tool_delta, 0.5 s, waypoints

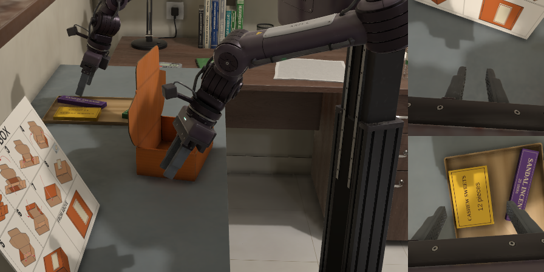R -346 637 1874, -35 93 3, 7 0 100, 93. L -58 578 1197, -50 86 -12, -23 0 97, 30. Base. Camera 739, 1 39 92, 100 -2 0

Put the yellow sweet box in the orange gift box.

R511489569503499494500 L500500501500500500500 B500500500
